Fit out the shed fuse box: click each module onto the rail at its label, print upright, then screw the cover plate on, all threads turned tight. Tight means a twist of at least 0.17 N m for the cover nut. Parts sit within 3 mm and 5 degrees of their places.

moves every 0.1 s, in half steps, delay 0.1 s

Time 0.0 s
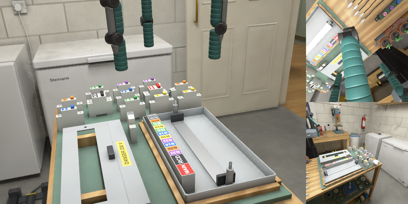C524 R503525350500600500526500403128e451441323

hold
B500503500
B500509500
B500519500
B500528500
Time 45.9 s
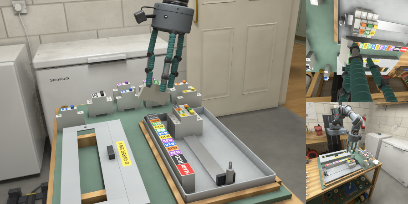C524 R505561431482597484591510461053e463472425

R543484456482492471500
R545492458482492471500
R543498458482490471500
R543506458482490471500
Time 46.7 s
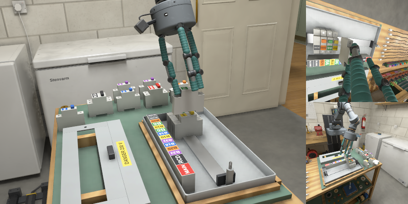C524 R522564414523590463591466475053e458465426

R502562498
R498554500
R498530500
hold
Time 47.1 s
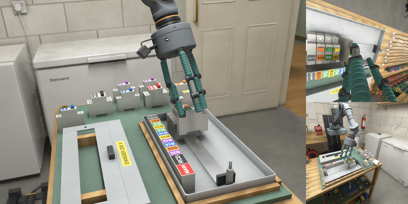C524 R522577413525589462590465476053e462471427

hold
R500500500
R500502502
R499510508
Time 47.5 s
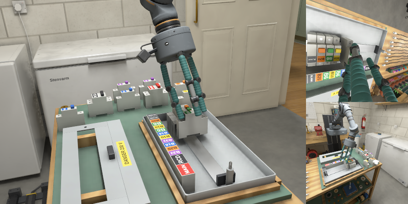C524 R522577413525589462590465476053e462471427

R496518516500500502500
R496522514
R497520508
R499520504
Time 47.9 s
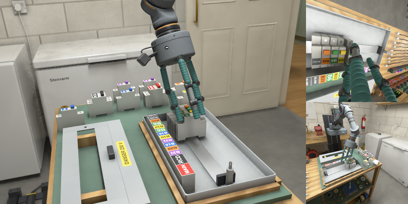C524 R521581416524589462591465476053e463474429

R500518502
R500522500
R500528500
R500528498
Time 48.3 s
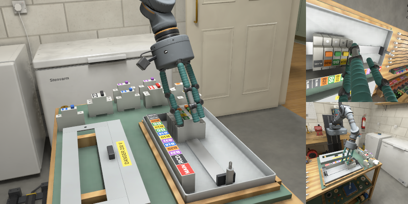C524 R521582416525589462591465476053e463476430

hold
hold
R500516498500502500512
R500500500500500500500
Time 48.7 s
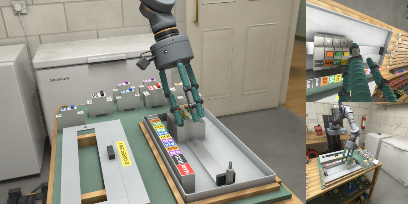C524 R521582416525589462591465476053e463475430

R491480503
R476460509500500500500
R442462519500500502500
R413478529497500504500
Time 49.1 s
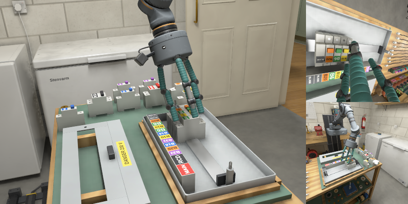C524 R517577418525589462591465477066e458468431

R400492533497500506500
R398498535499500508500
R396500533499502508500
R398502533499500508500
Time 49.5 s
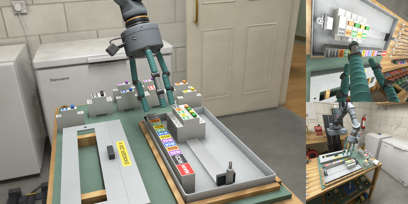C524 R496575425522590462592468478066e448460438

R396502535497500508500
R398502535499500508500
R398502535499500508500
R396502533499502508500
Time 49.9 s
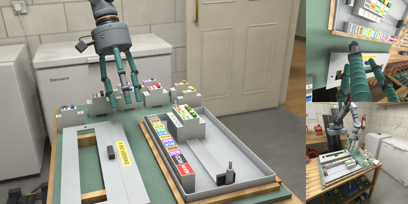C524 R474575433518590461593472478066e438455446

R396502535499502508500
R397502537499500508500
R396502535499500508500
R400502533499500506500
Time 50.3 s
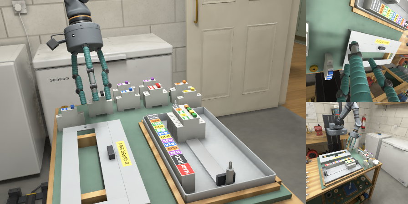C524 R451575441515590460595475479066e426452455

R415502529499500506500
R432502524499500506500
R462502512
hold
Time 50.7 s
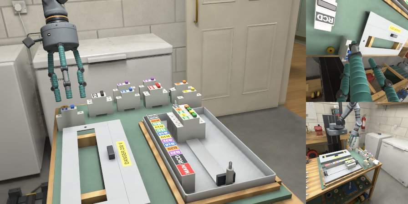C524 R434575446512590459595478480066e417451461

hold
R502500500
R500502500
R503518494
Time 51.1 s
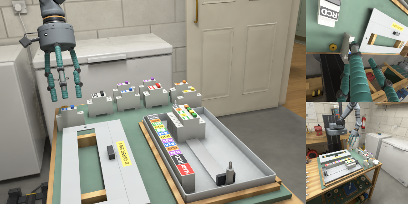C524 R434575446511591459595479479066e417451461

R506534487500502502500
R507540483
R506536485
R503522490
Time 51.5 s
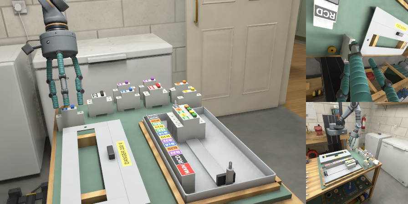C524 R435582443510591459595480478066e423458464

R501508496
hold
R500500500
hold
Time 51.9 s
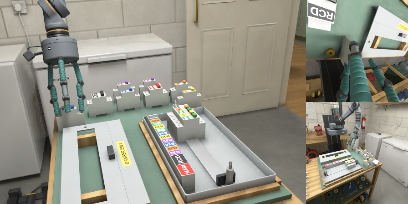C524 R435584443510591459595480478066e423458465

R500500500500500500477
hold
hold
hold
hold
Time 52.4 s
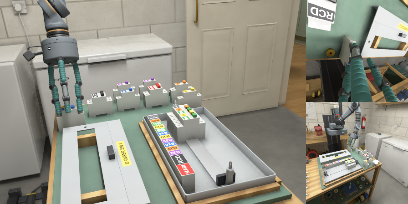C524 R435584443510591459595480478053e423458465

hold
hold
hold
hold
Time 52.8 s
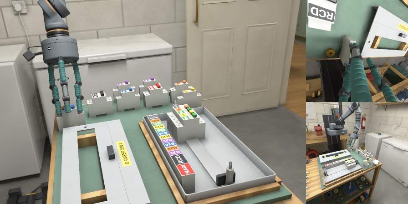C524 R435584443510591459595480478052e423458465

hold
R502472500
R507444497
R522424491
R539416482
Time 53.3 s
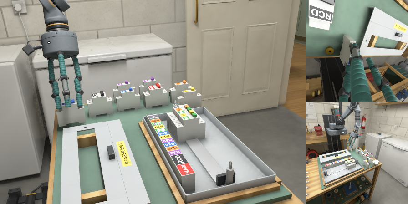C524 R437576442510591460595480478052e420450456

R562428475
R580446470
R590462465
R597474464
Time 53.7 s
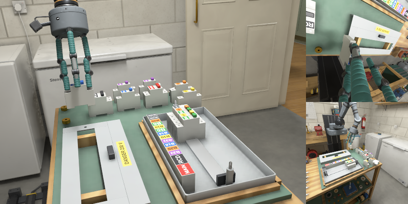C524 R451562437510591460596480478052e423445442

R599486465
R599494465
R599498465
R599498465500500498500
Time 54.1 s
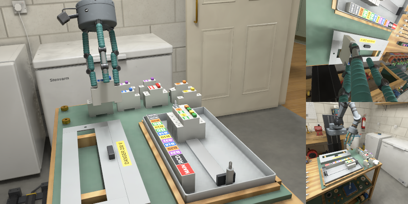C524 R472559429509591459596480478052e435448436

R599498465
R599500465
R599500463
R599498465
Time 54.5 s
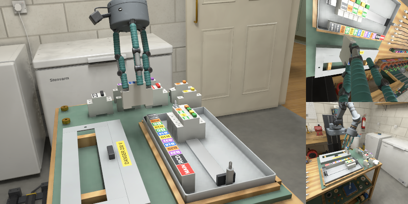C524 R494559421509591459595481477052e447455430

R599498465
R597502464
R590516469
R577530475
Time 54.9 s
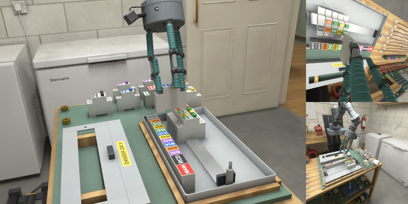C524 R515560413509591459595481477052e460467426

R549550483
R523564493
R508564501
R499554504
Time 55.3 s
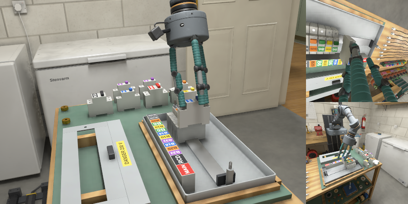C524 R524572409509591459595480478052e466478425

R497532504
hold
hold
R500498500
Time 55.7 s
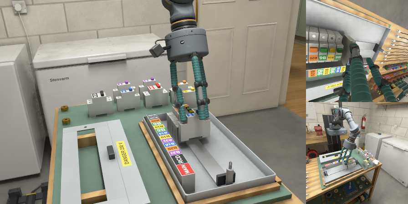C524 R524577410510591459595480478052e467480425

R500502500
R499512506
R498520514500502500500
R498522514
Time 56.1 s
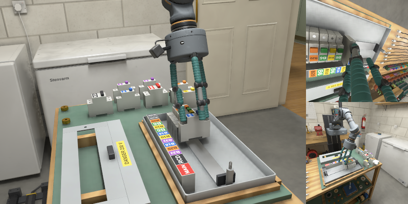C524 R523579411510591459595480477052e467482426

R499522508
R500520502
R500518500
R500520498
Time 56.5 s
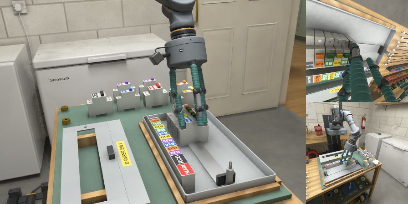C524 R523583412510591459595480477052e468485428

R500526498
hold
hold
R502514498500500500513
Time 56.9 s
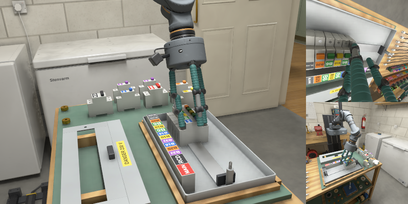C524 R523583412510591459595479477052e468485428

R502500500
R506478503500500498500
R512458512501500494500
R531456533504498488500
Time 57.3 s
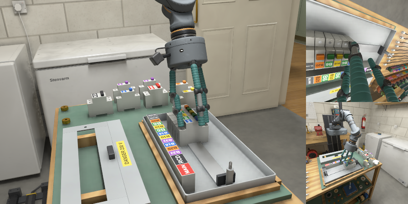C524 R524581413511591459595478477066e467482428

R555466553504496484500
R559484553504498484500
R548496544504498486500
R525500522501498492500
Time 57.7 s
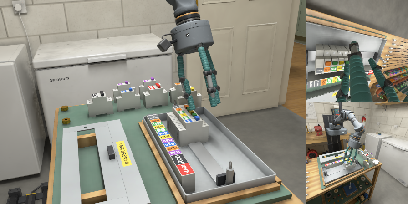C524 R534575423521590462592469477066e467487432

hold
R502498500
R502500500
hold
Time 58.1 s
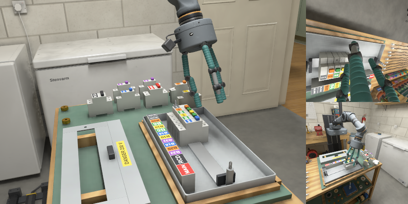C524 R536574425523590463592467478066e467488433

hold
B500501500
B500508500
B500521500
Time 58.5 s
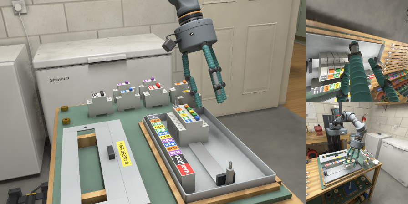C524 R536575425523590463592467478066e467488434

B500536500
B499547500
B499555500
B500559500
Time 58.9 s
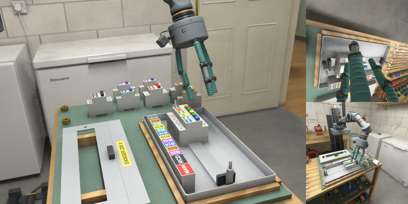C524 R531575444523590463592467478066e462488452

B500559500
B500553501
B499544501
B499532500
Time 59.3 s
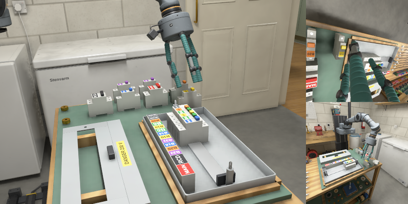C524 R525575468523590462592467479066e456488475

B500518499
hold
hold
hold
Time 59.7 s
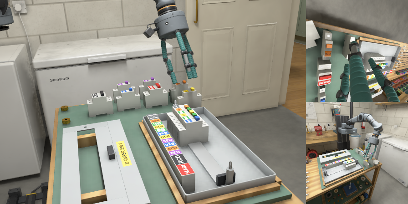C524 R524575471523590462592467478066e455488480

hold
hold
hold
hold
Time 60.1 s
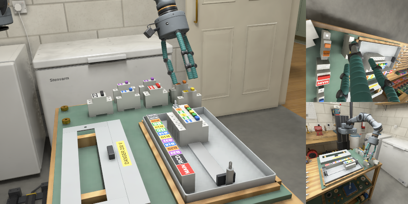C524 R524575472523590463592467478066e455488479

hold
R505518491
R511536483
R514542478
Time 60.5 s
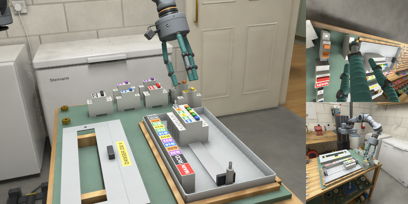C524 R525578470523590462592467478066e456491478

R513536480
R508522487
R505508497500500498500
hold
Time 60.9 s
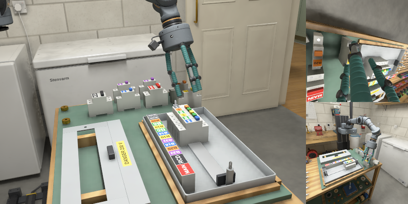C524 R527584467523590463592467478066e457495477

hold
hold
R500500500500500500477
hold
hold
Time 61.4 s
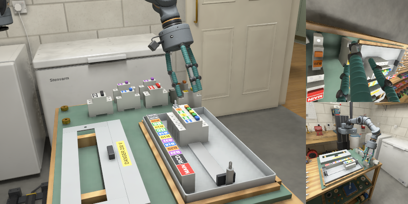C524 R527584467524590463592467478063e457495477

hold
hold
hold
hold
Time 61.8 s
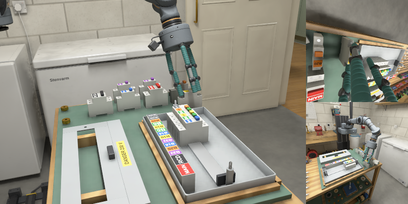C524 R527584467524590463592467478054e457495477

hold
hold
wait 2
R498472498
R499442494
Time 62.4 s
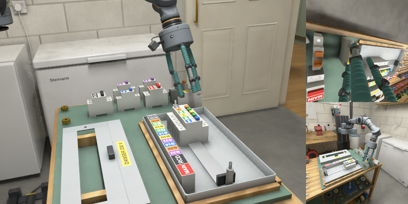C524 R527583467523590463592467478053e457493477

R498420475
R495416453500502500500
R497428429
R496446410500502502500
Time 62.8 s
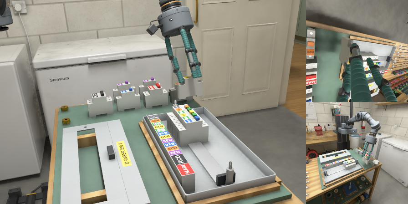C524 R526566460524590463591466478053e454479470

R495464400
R496476396500502500500
R496488394500502500500
R496496394
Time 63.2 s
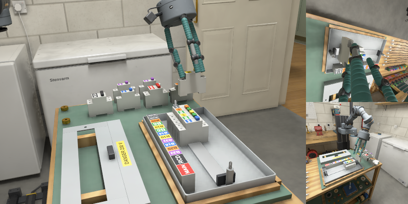C524 R526559438523590463591467477053e453471456

R496498394500502500500
R496502396
R496512404
R497528417500502500500
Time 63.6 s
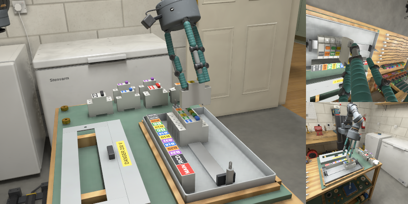C524 R525560415523590463591467476053e453470442

R498548447
R500562476
R501564494
R500556502
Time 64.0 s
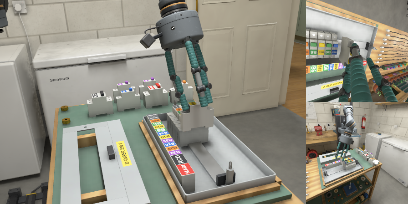C524 R524571405522590462591467475053e456476437

R500532502
R500510500
R500500500500500500500
hold
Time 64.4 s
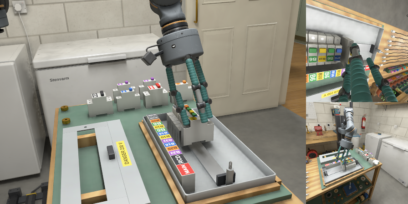C524 R524577405522590462591467475053e458479437

R500500502
R497508508
R496518516
R496522514
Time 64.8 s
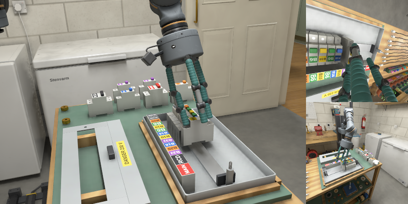C524 R524578406522590462591467475053e458480439

R499522508
R500520502
R500518500
R498522500
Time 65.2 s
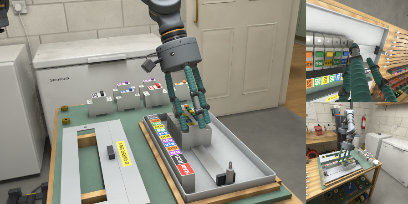C524 R524582408522590462591467475053e459482439

R500528500
R500530500500500502500
hold
hold
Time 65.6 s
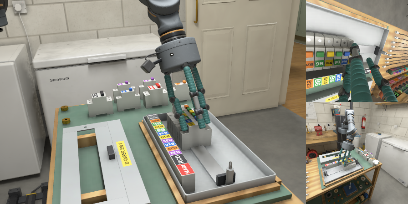C524 R523582408523589462591466476053e459482439

R500516498500500500513
R498500502
R493478509
R487458520
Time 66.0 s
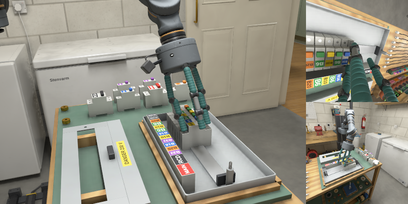C524 R523582408522590462591467476063e458480440

R468460548
R452478576500498502500
R446492591
R444498591497500504500
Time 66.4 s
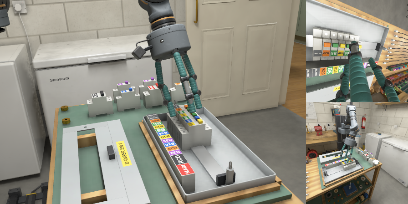C524 R516575420523590462591467477066e452469450

R442500590
R442500590499500504500
R442502590
R444502589499500504500
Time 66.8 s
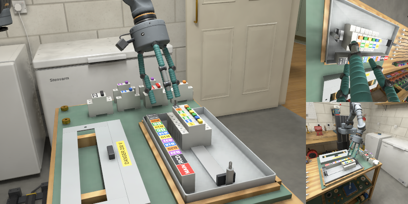C524 R503575440522590461592468478066e447464464

R444502591499500504500
R442502590501500504500
R442500588501500504500
R442500588499500504500
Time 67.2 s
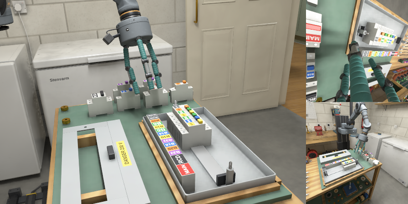C524 R491575460520590461593469478066e440461478

R444502591
R444502591499500504500
R444502589
R444500587501498504500
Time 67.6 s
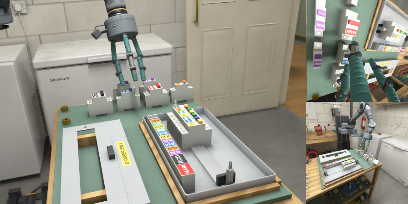C524 R478575480519590461593471478066e433461492

R452500574
R465500557
R481502530
R494502511
